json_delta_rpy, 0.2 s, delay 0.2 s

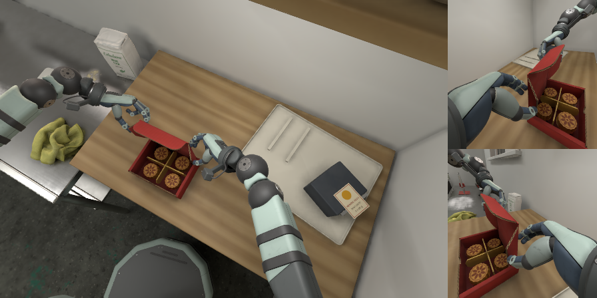R 544 -128 919, -24 65 -72, 92 39 5, 37, tips 12 14 105, 20 64 105, 5 64 105, -8 34 55. L 587 59 921, -50 -47 -73, -66 75 -3, 37, tips 12 -14 104, 20 -64 105, 6 -63 105, -8 -34 55. Base. Camera 362 -272 1522, 33 11 -94, 25 -97 -2

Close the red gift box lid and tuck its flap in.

{"right": {"position": {"x": 0.2, "y": 8.6, "z": 0.4}, "rotation": {"roll": 0.0, "pitch": -1.5, "yaw": 0.0}, "grip": 0.45}, "left": {"position": {"x": -4.6, "y": -8.3, "z": 0.3}, "rotation": {"roll": 0.1, "pitch": -1.5, "yaw": 0.0}, "grip": 0.44, "thumb": {"thumb_x": -0.2, "thumb_y": 1.1, "thumb_z": 0.1}, "index": {"index_x": 0.4, "index_y": 1.4, "index_z": 0.8}}}
